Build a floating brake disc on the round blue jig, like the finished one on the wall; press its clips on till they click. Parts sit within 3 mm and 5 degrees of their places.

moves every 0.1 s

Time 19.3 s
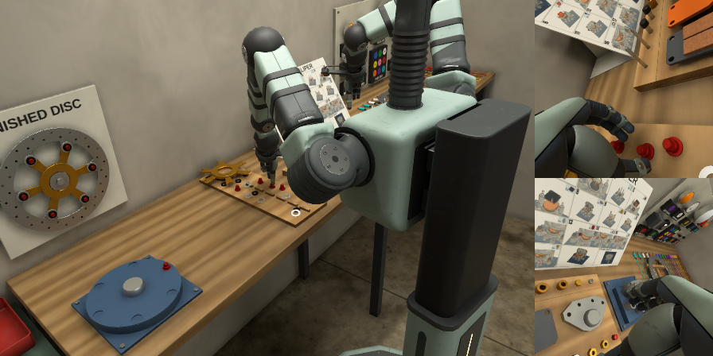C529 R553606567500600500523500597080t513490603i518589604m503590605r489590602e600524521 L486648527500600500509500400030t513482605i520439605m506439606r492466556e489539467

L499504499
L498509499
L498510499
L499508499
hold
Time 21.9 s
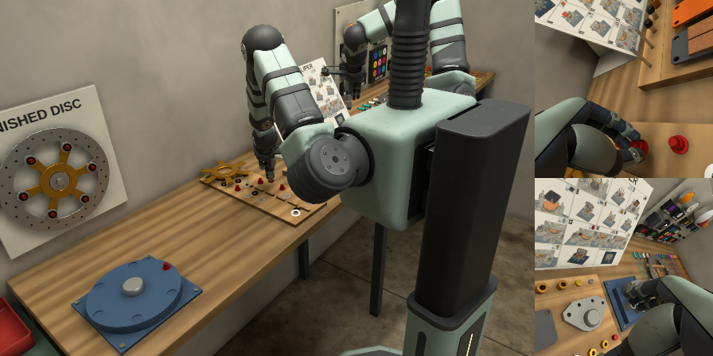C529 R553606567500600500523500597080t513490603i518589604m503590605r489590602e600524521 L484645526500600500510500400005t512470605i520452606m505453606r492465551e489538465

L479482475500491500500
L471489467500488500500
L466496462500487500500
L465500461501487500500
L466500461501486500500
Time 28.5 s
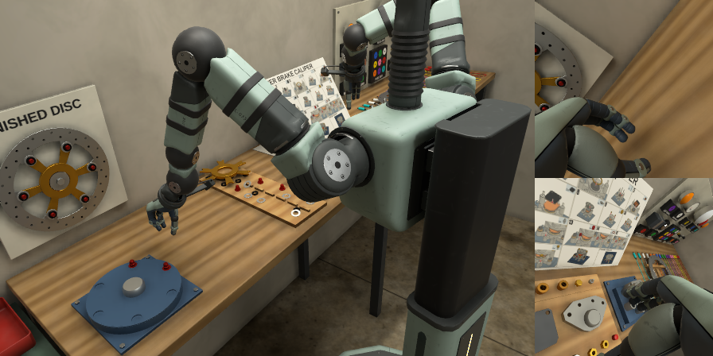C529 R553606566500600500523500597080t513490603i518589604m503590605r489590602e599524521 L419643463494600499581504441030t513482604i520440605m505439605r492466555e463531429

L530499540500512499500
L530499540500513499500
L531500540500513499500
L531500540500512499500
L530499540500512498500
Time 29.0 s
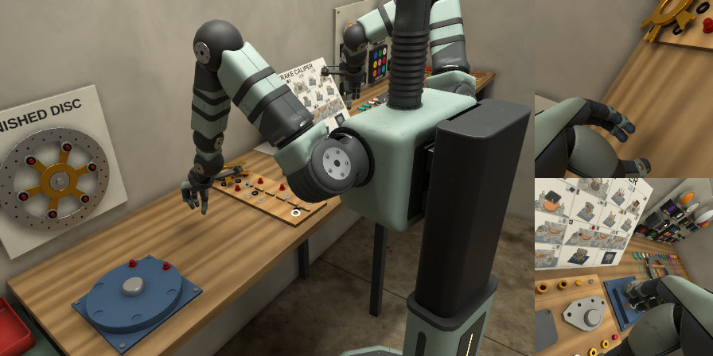C529 R553606566500600500523500597080t513490603i518589604m503590605r489590602e600524521 L437643485495600499565503424030t513482604i520440605m505439605r492466555e470531443

L530499540500513498500
L530499540501513499500
L530500540501513499500
L530500540500513499500
L530499540500512499500
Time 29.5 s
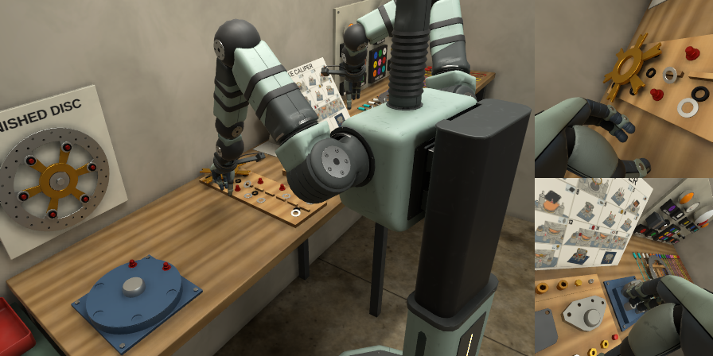C529 R553606566500600500523500597080t513490603i518589604m503590605r489590602e600524521 L452643505498600500546501411030t513482604i520440605m505439605r492466555e478533454

L530500540500512499500
L530500539500513499500
L530500539500513499500
L527502536500511499500
L524506531500510499500
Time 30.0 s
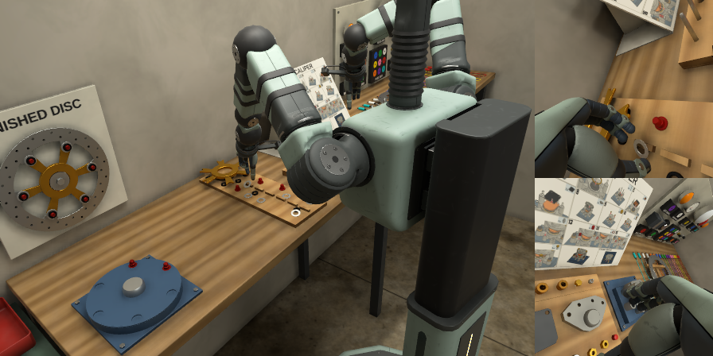C529 R553606567500600500523500597080t513490603i518589604m503590605r489590602e600524521 L471643529499600499522500402030t513482604i520440605m505439605r492466555e485539464

L517510521501507499500
L509512511501504499500
L503508503
L500502499
hold
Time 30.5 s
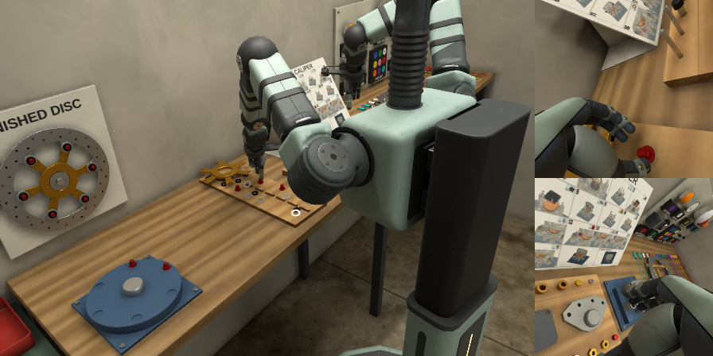C529 R553606567500600500523500597080t513490603i518589604m503590605r489590602e600524521 L476648536500600500515500401030t513482604i520440605m505439605r492466555e486544469

hold
hold
hold
L499499498
hold
L499499498
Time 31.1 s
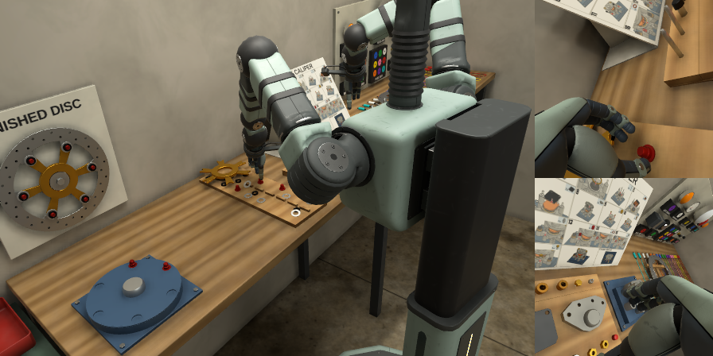C529 R553606567500600500523500597080t513490603i518589604m503590605r489590602e600524521 L476648536500600500515500401030t513482604i520440605m505439605r492466555e486544469

hold
hold
hold
L499505498
L499509497
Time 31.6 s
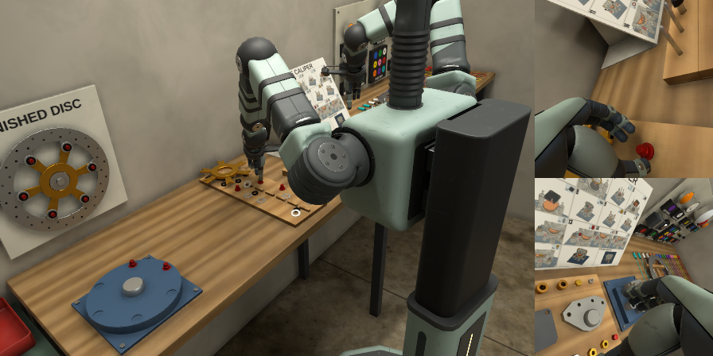C529 R553606567500600500523500597080t513490603i518589604m503590605r489590602e600524521 L476649535500600500515500401030t513482604i520440605m505439605r492466555e485544469

L499509498
L500508498
L500504498
hold
hold
L500500499t500498500i500502500m500502500
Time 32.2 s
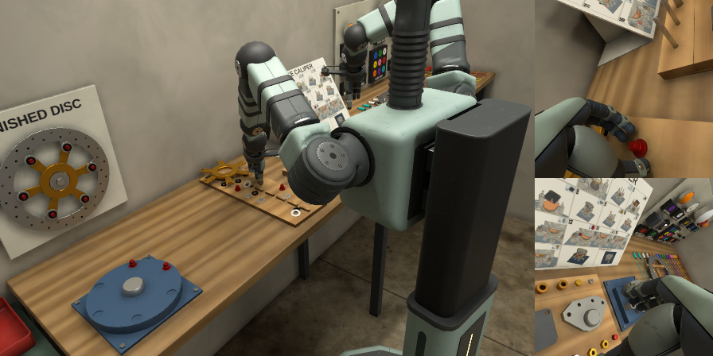C529 R553606567500600500523500597080t513490603i518589604m503590605r489590602e600524521 L476652535500600500515500401030t513482604i520440605m505439605r492466555e484547470

Lt500495500i500505500m500505500
Lt500495500i500505500m500505500
Lt500495500i500505500m500505500
Lt500496500i500505500m500505500
Lt500496500i500505500m500505500
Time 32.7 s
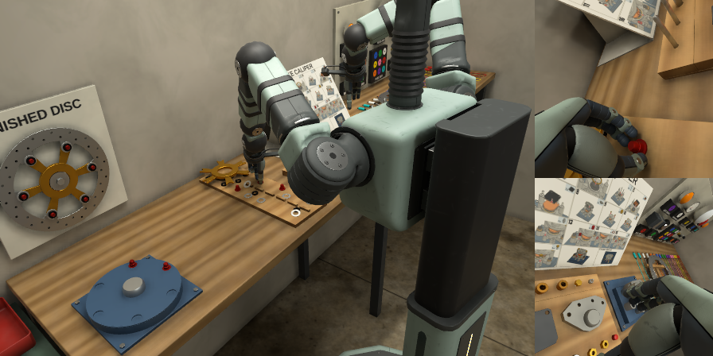C529 R553606567500600500523500597080t513490603i518589604m503590605r489590602e600524521 L476652535500600500515500401016t513476604i520447605m505447606r492466555e484547470

Lt500496500i500506500m500506500
Lt500496500i500506500m500506500
Lt500496500i500506500m500506500
Lt500495500i499506500m500506500
Lt500497499i499502499m500501499
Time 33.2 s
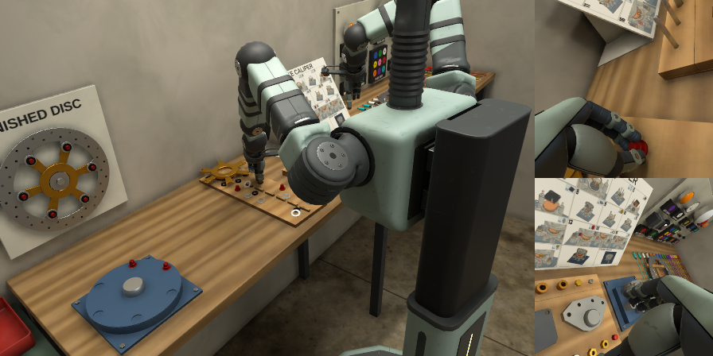C529 R553606567500600500523500597080t513490603i518589604m503590605r489590602e600524521 L476652535500600500515500401007t513472605i521453606m505453606r492466555e484547470

Lt500495498i499502498m500501498r500500498
hold
Lr500500497
L500499498
L500495499
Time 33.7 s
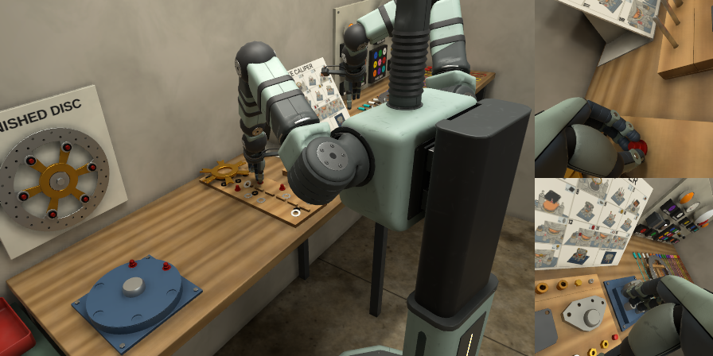C529 R553606567500600500523500597080t513490603i518589604m503590605r489590602e600524521 L476652535500600500515500401006t513471604i520453605m505453605r492466552e484547470

L500491499t501497499r500499499
L500485498
L498480496
L490479486500496501500
L481482474500492501500
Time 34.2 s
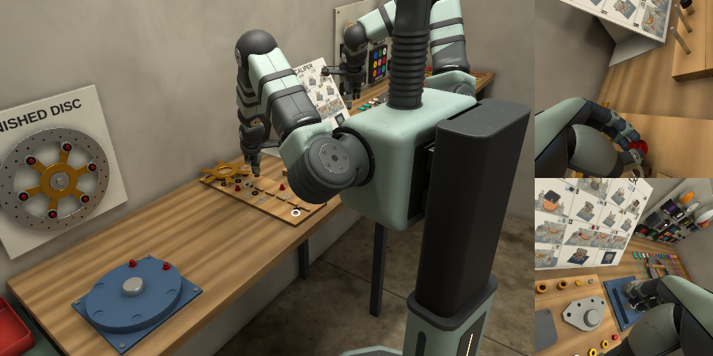C529 R553606567500600500523500597080t513490603i518589604m503590605r489590602e600524521 L474644533500600500517500401006t513471604i520453605m505453605r492465551e485540466

L475489465500489500500
L471496460500488500500
L469499458500488501500
L469499458500488501500
L470499458500487501500
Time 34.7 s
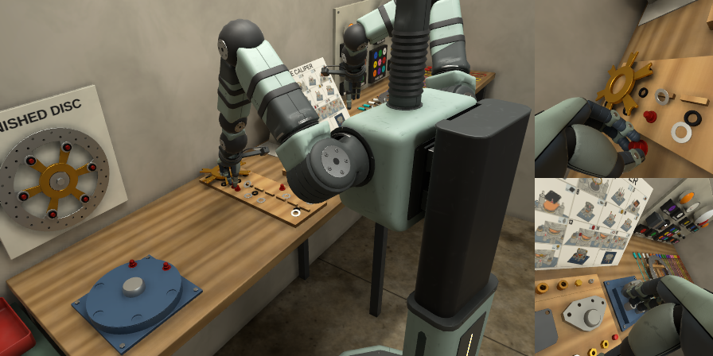C529 R553606567500600500523500597080t513490603i518589604m503590605r489590602e600524521 L455641510499600500541501409006t513471604i520453605m505453605r492465551e479533455

L470499458500487501500
L470499458500488501500
L470499458500488500500
L470500458500488500500
L470500459500488501500
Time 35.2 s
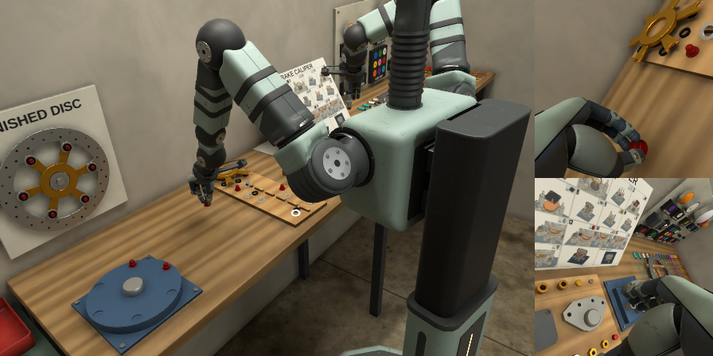C529 R553606566500600500523500597080t513490603i518589604m503590605r489590602e600524521 L438641487498600500561501421006t513471604i520453605m505453605r492465551e470531442

L470499459500488501500
L470499459500488501500
L470499458500488501500
L470499459500487501500
L470499459500487501500
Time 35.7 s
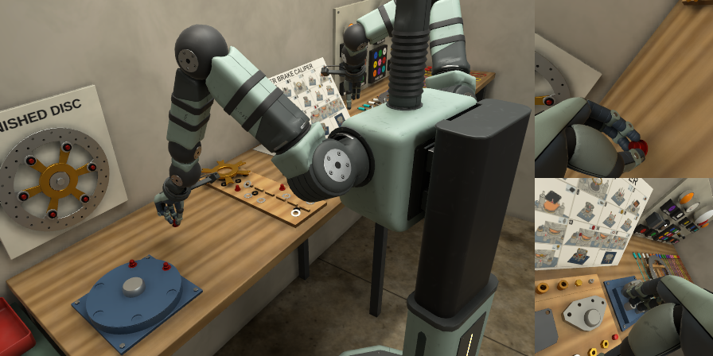C529 R553606566500600500523500597080t513490603i518589604m503590605r489590602e600524521 L420641465497600500578502438006t513471604i520453605m505453605r492465551e463531429

L471499459500488501500
L470499459500488501500
L470499459500488501500
L470499459500488501500
L471499459500487501500
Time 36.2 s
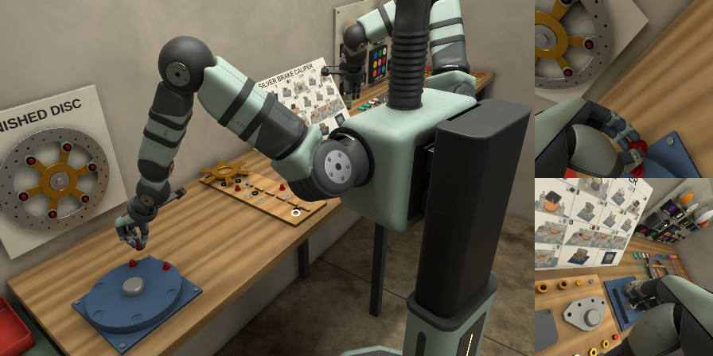C529 R553606566500600500523500597080t513490603i518589604m503590605r489590602e600524521 L402641443496600500591503458006t513471604i520453605m505453605r492465551e458533418

L471499459500487501500
L471500460500488501500e491510482
L473502463500489501500
L477505467500490501500
L484509477500493501500
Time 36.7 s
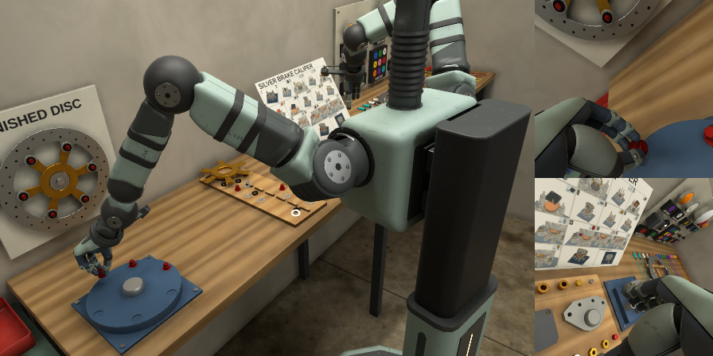C529 R553606566500600500523500597080t513490603i518589604m503590605r489590602e600524521 L386643423495600499597505478005t513471604i520453605m505453605r492465551e453538409

L492512487500496500500
L497507495500498500500
hold
L502499500
hold
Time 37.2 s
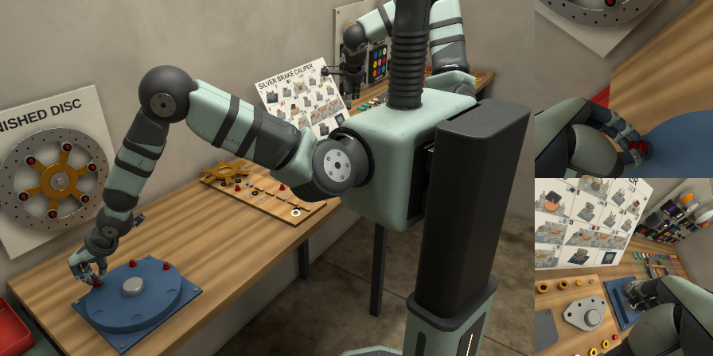C529 R553606566500600500523500597080t513490603i518589604m503590605r489590602e600524521 L385646421495600499598504480005t513471604i520453605m505453605r492465551e451542408

hold
hold
L502499501t499497499r500500499
hold
L502498501
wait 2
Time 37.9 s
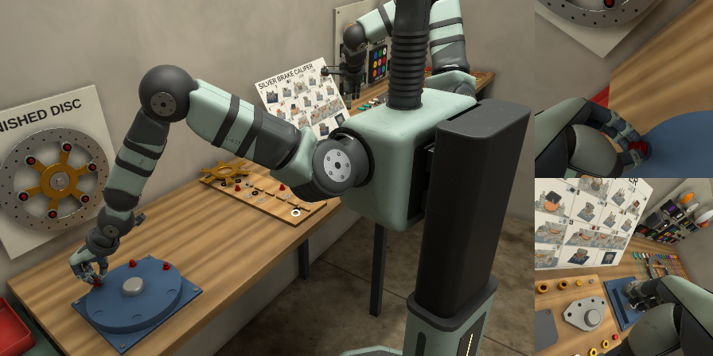C529 R553606566500600500523500597080t513490603i518589604m503590605r489590602e599524521 L385646421495600499598504480005t512471604i520453605m505453605r492465551e451542408

hold
L502501500500500501500
L502504500501500502500
L502505499t501497500i500501500
L502504499
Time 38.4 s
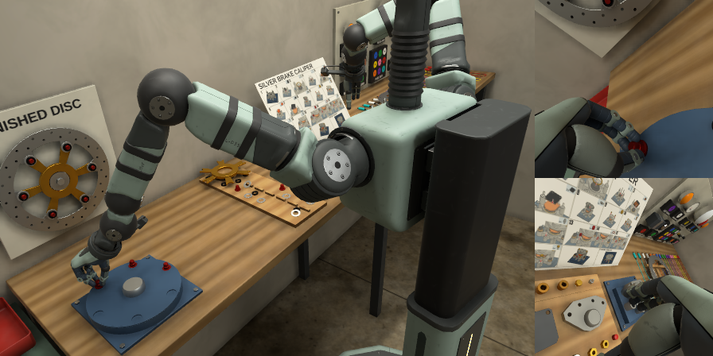C529 R553606566500600500523500597080t513490603i518589604m503590605r489590602e599524521 L385648421494600500598506480005t512471604i520453605m505453605r492465551e450543408

hold
L501500500
hold
hold
hold
Lt500499500i500501500m500501500
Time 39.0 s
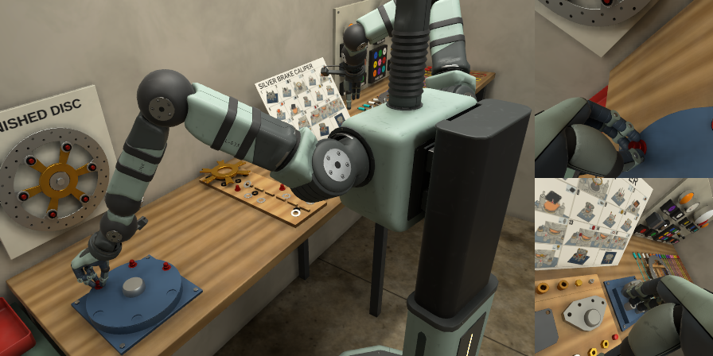C529 R553606566500600500523500597080t513490603i518589604m503590605r489590602e599524521 L385649421494600500598506480005t512471604i521453605m505453605r492465551e450543408

Lt500501500i500499500m500499500
L501499500
Lt500501500i500498500m500498500
Lt500502500
Lt500504500i500497500m500497500
Lt500507500i500492500m500493500r500500501
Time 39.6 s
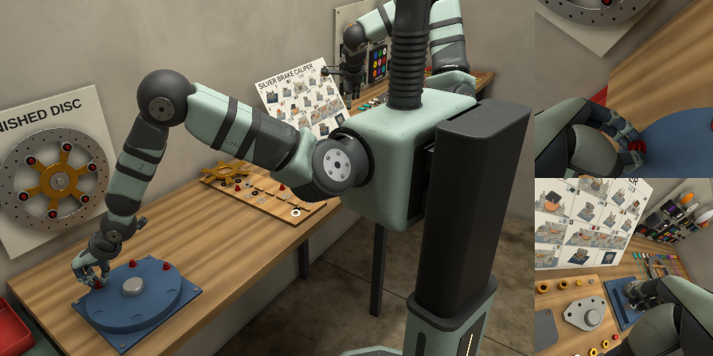C529 R553606566500600500523500597080t513490603i518589604m503590605r489590602e599524521 L385649422494600500598506480010t512474605i521451605m505450605r492465551e450543408

Lt500509500i500489500m500490500r500501503
Lm500491500r500501504
Li499495500
Lt501501500r500500502
hold
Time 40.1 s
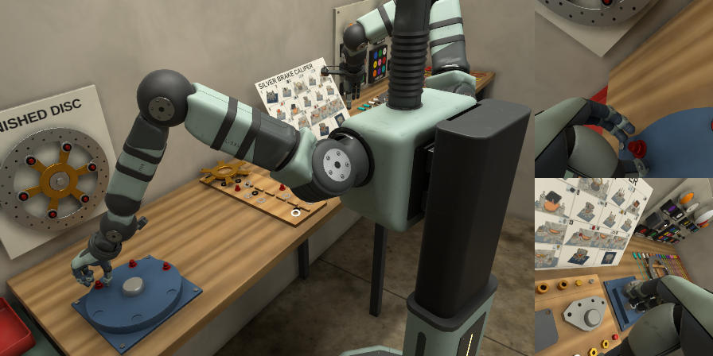C529 R553606566500600500523500597080t513490603i518589604m503590605r489590602e599524521 L385649422494600500598506480029t513482605i520440605m505440605r492466555e450543408

Lr500500501
L502497500
L503490501
L506483504500502500500
L517485515500506500500
L528490526500510500500
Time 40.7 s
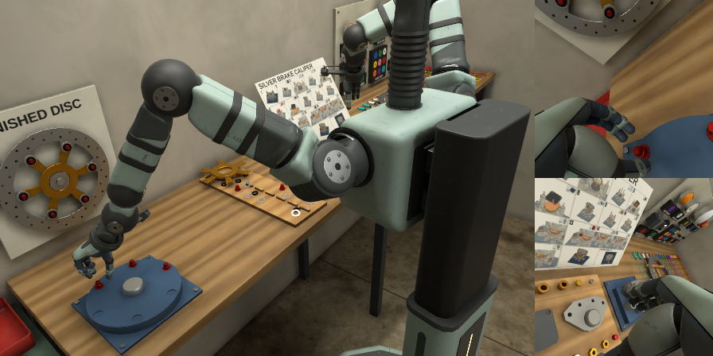C529 R553606566500600500523500597080t513490603i518589604m503590605r489590602e599524521 L388644424494600500597506476029t513482605i520440605m505440605r492466555e453539409

L534494533500512500500
L536498535499513499500
L537499536499513499500
L538499536500514499500
L538499536500514499500
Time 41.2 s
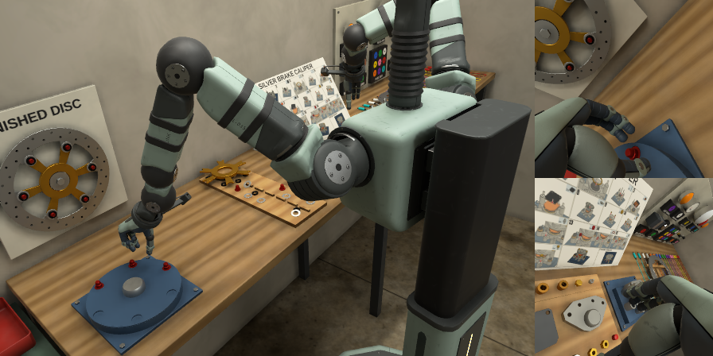C529 R553606566500600500523500597080t513490603i518589604m503590605r489590602e599524521 L408643443495600500588505453029t513482605i520440605m505440605r492466555e458532416

L537499535500513499500
L537500535500513499500e506496515
L537500535500513499500e506497516
L537499535500513499500
L537499536500514499500
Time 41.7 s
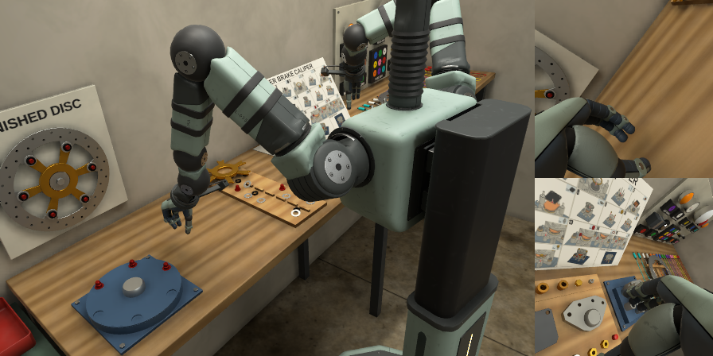C529 R553606566500600500523500597080t513490603i518589604m503590605r489590602e599524521 L429642463496600501574503432029t513482605i520440605m505440605r492466555e463530425

L537500536500514499500
L537500535500513499500
L537500535500513499500
L536499535500513500500
L536499535500513500500
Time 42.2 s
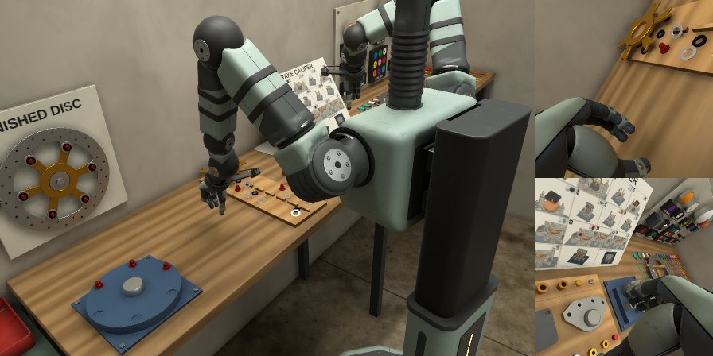C529 R553606566500600500523500597080t513490603i518589604m503590605r489590602e600524521 L450643483497600501554502416029t513482605i520440605m505440605r492466555e471529440

L536499535500513499500
L536499535500513499500
L536500535500514499500
L536500535500514499500
L536499535500513499500
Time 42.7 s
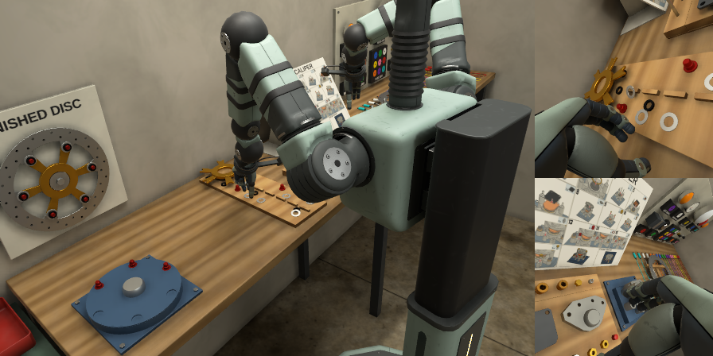C529 R553606567500600500523500597080t513490603i518589604m503590605r489590602e600524521 L471643502499600501530501405029t513482605i520440605m505440605r492466555e482530452

L536499535500513499500
L536500535500513499500
L533503532500512499500
L529506527500511499500
L520510518500508500500
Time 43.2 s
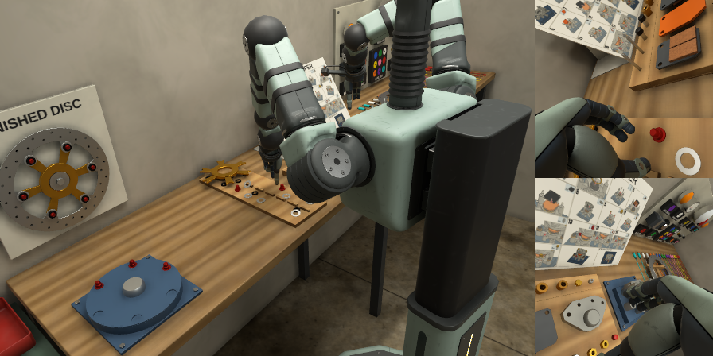C529 R553606567500600500523500597080t513490603i518589604m503590605r489590602e600524521 L490644520500600500507500400029t513482605i520440605m505440605r492466555e491534463

L511512510500504500500e495514511
L504508503501502500500
L500502499
hold
L500499499
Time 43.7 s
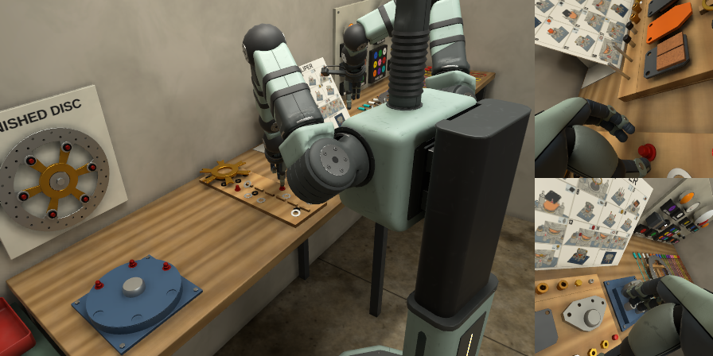C529 R553606567500600500523500597080t513490603i518589604m503590605r489590602e600524521 L493648523500600500503500400029t513482605i520440605m505440605r492466555e490538465

L500500499
L499505498
L499509497
L499509498
L499507498
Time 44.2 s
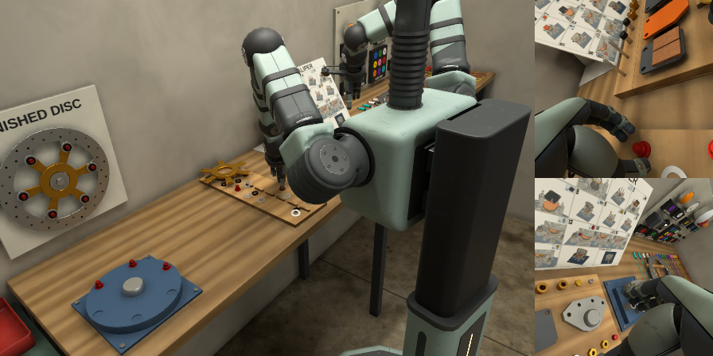C529 R553606567500600500523500597080t513490603i518589604m503590605r489590602e600524521 L493651523500600500503500400029t513482605i520440605m505440605r492466555e489540467

L500504498
hold
hold
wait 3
L499500498
hold
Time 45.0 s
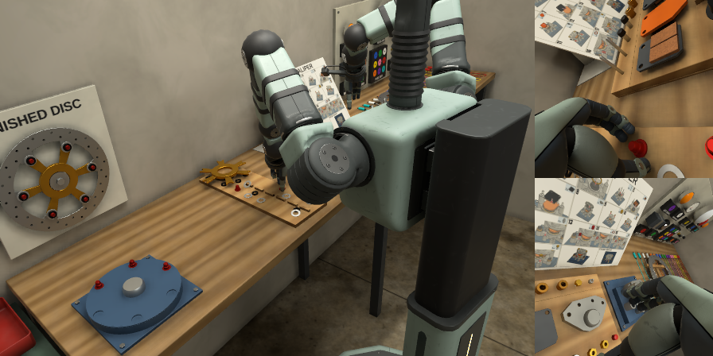C529 R553606567500600500523500597080t513490603i518589604m503590605r489590602e600524521 L493652523500600500503500400029t513482605i520440605m505440605r492466555e488541468

L499499498
hold
hold
Lt500498500i500502500m500501500
Lt500495500i500505500m500505500
Lt500495500
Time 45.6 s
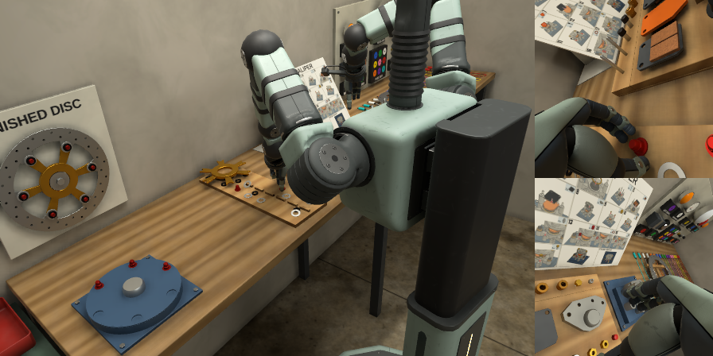C529 R553606567500600500523500597080t513490603i518589604m503590605r489590602e600524521 L493652523500600500503500400024t513479605i520443605m505442605r492466555e488541467

Lt500495500i500505500m500505500
Lt500496500i500505500m500505500
Lt500496500i500505500m500505500
Lt500496500i500505500m500505500
Lt500496500i500506500m500505500
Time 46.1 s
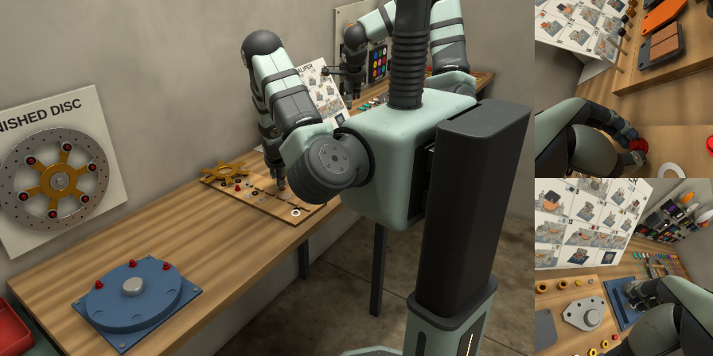C529 R553606567500600500523500597080t513490603i518589604m503590605r489590602e600524521 L493652523500600500503500400011t513473605i520450606m505450605r492466555e488541467

Lt500495500i500506500m500505500
Lt500495500i500506500m500505500
Lt499500500i500501499m500505500
Lm500505500
Lt500493498i499505498m500501499r500500499
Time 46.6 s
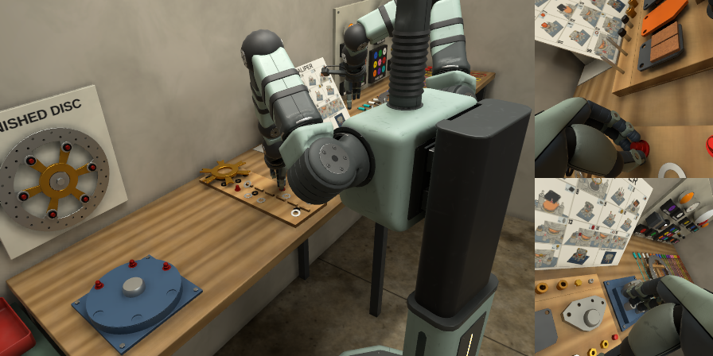C529 R553606567500600500523500597080t513490603i518589604m503590605r489590602e600524521 L493652523500600500503500400006t512473605i520453605m505455606r492466555e488541467

Lr500500498
Lt501492498r500500497
Lm500501499
Lr500500498
L500496499r500499498
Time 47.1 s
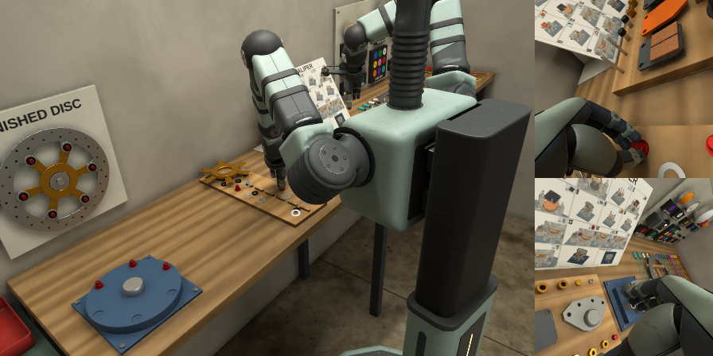C529 R553606567500600500523500597080t513490603i518589604m503590605r489590602e600524521 L493652523500600500503500400004t512471605i520454606m506454605r492466552e488541467

L500491499
L499485498
L497480496500499500500
L485479487500496500500
L473482478500493500500
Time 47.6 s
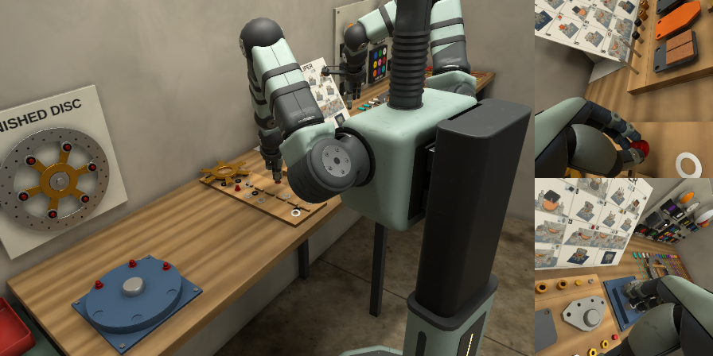C529 R554606567500600500523500597080t513490603i518589604m503590605r489590602e600524521 L488643519500600500507500400004t512471605i521454606m506454605r492465551e488534462

L471490476501493500500
L476497478501494500500t503494498i499505498
L479499480500494500500
L479499479500494501500
L473499472500493501500
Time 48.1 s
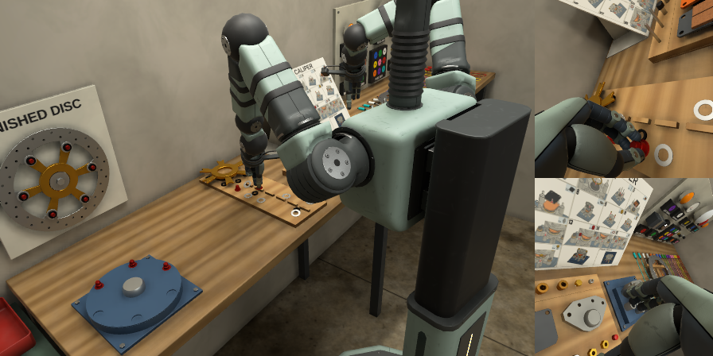C529 R553606567500600500523500597080t513490603i518589604m503590605r489590602e600524521 L474641507499600501519501402004t513471604i521454606m506454605r492465551e481531453

L466499464500491501500
L464499458501490500500
L466500457501489500500
L468500456500489501500
L471499456500490501500
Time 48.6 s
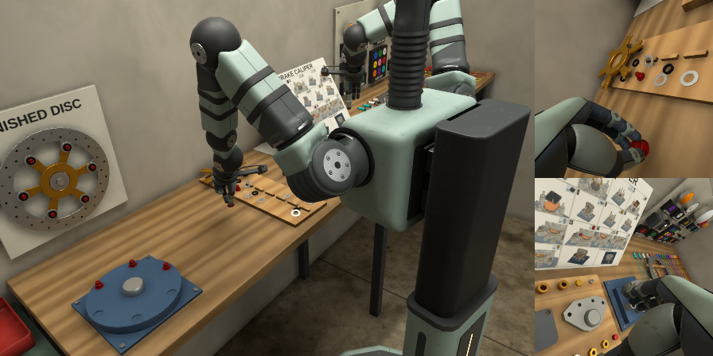C529 R553606566500600500523500597080t513490603i518589604m503590605r489590602e600524521 L454641485498600501538502408004t513471604i521454606m506454605r492465551e469529437

L473499455500490501500
L474499454500489501500
L476499452500489501500
L479499451501490501500
L481499451501490501500
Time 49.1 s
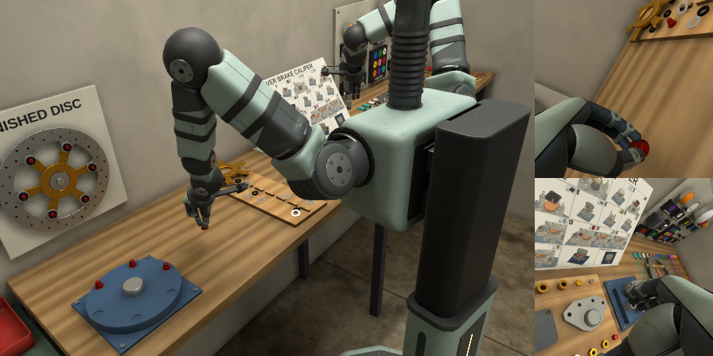C529 R553606566500600500523500597080t513490603i518589604m503590605r489590602e600524521 L440641459497600502556504417004t513471604i521454606m506454605r492465551e462529414

L483500450500489500500e503498477
L485500448500489500500e505496494
L487499450500490501500e503497500
L491499459500492501500e501499501
L494499467500494501500e499501501
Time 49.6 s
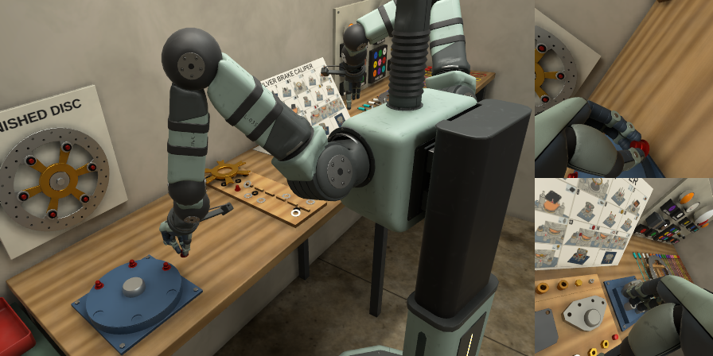C529 R553606566500600500523500597080t513490603i518589604m503590605r489590602e599524521 L432641434496600502569505428004t513471604i521454606m506454605r492465551e463529406

L496499471500494501500e497502502
L496500470500494500500e495503502
L496502464500493500500e490509502
L496505459500492501500e485514501
L498510468500494501500e485517495
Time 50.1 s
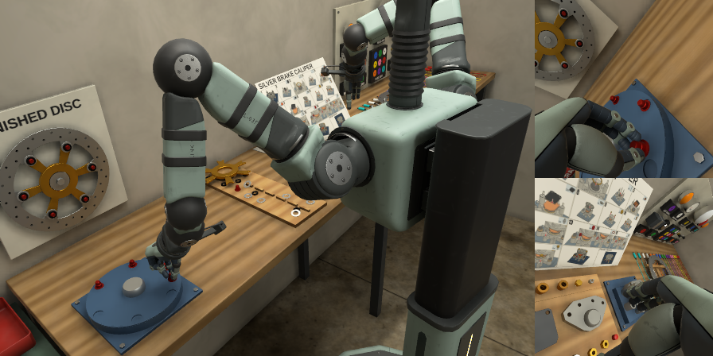C529 R553606566500600500523500597080t513490603i518589604m503590605r489590602e599524521 L428643415494600502578505438004t513471604i521454606m506454605r492465551e459532407

L499513481500496500500
L500509491
hold
hold
hold
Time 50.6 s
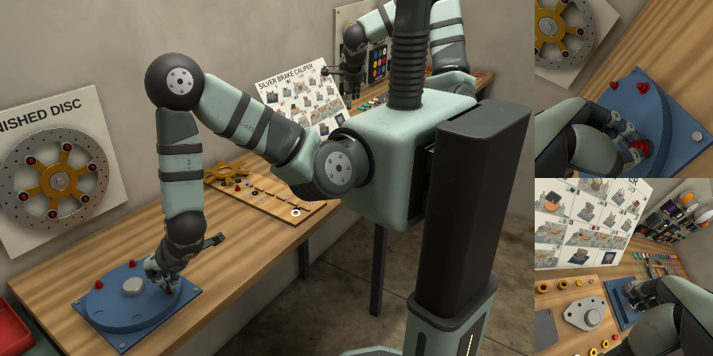C529 R553606566500600500523500597080t513490603i518589604m503590605r489590602e599524521 L428646412495600502579505440004t513471604i521454606m506454605r492465551e455536404

hold
hold
L502499501
hold
hold
hold
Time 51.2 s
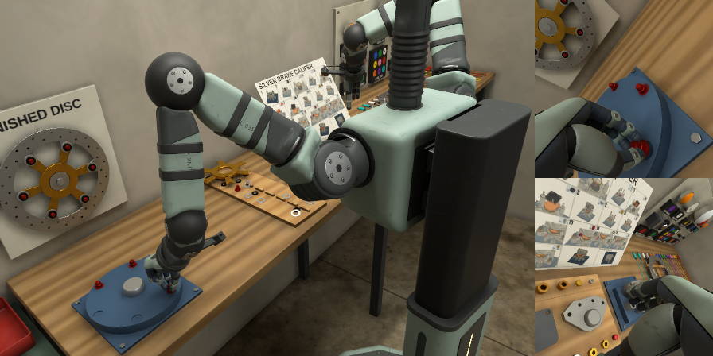C529 R553606566500600500523500597080t513490603i518589604m503590605r489590602e599524521 L428646412495600502579505440004t513471604i521454606m506454605r492465551e455536404

L501501499502500502500
L501504499503500503500e493511491
L501505499502500502500e491512498
L501504499501500501500e493509502
L501502500e496505502
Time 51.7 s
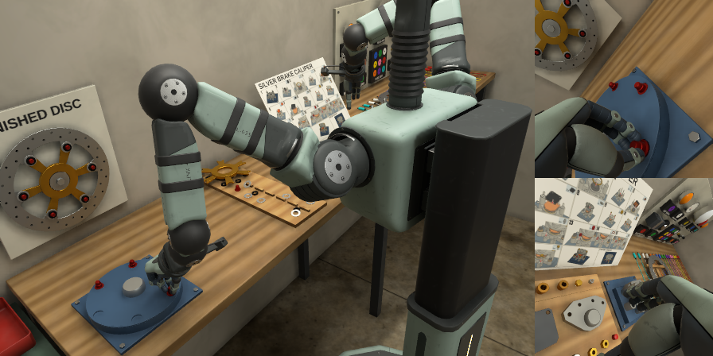C529 R553606566500600500523500597080t513490603i518589604m503590605r489590602e599524521 L428648412492600505579509440004t513471604i521454606m506454605r492465551e452540402

hold
hold
hold
Lt501496499i498504499m499500500
Lt500499500i499501500m499500500
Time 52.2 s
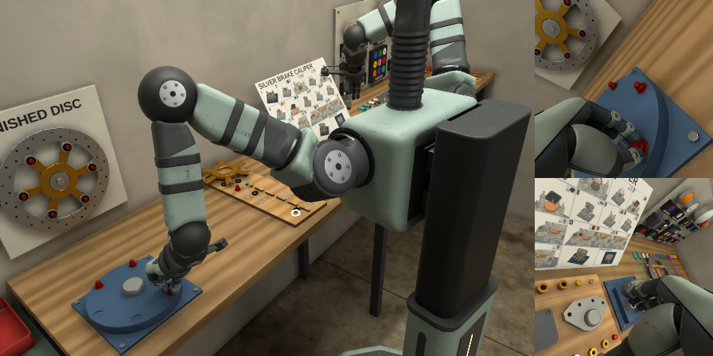C529 R553606566500600500523500597080t513490603i518589604m503590605r489590602e599524521 L428649412492600505579510440004t513471604i521453606m505454605r492465551e452541402

Lt500501500i500500499m500499500
Li501500500
Lt501501500i500499500m501498500
Li500499500
Lt500503500i500497500m500497500
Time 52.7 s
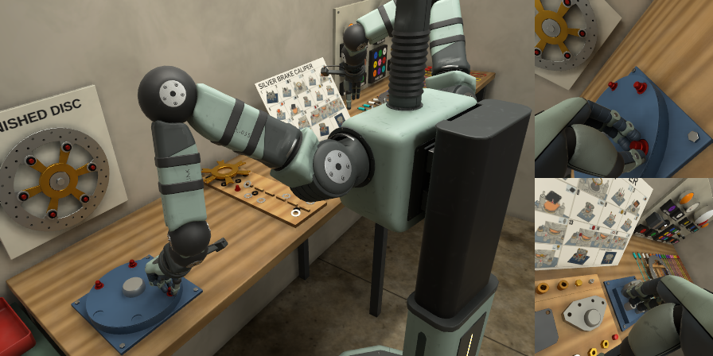C529 R553606566500600500523500597080t513490603i518589604m503590605r489590602e599524521 L428649412492600505579510440008t513472605i521452606m506452605r492465551e452541402

Lt500506500i500492500m500492500r500500501
Lt500509500i499489500m500489501r500501503
Lt500509500i499490500m500489501
Lt500505500m500493500r500501503
Lr500500502
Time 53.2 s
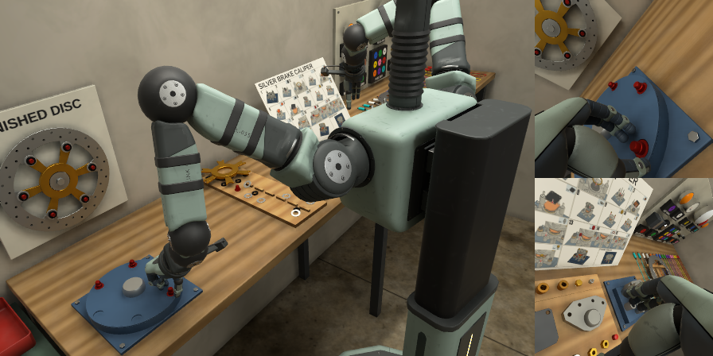C529 R553606566500600500523500597080t513490603i518589604m503590605r489590602e599524521 L428649412492600505579510440030t513482605i520440606m506440605r492467554e452541402

hold
hold
L501497500
L501490502i500500499
L501483507500502500500
L502484523500507500500
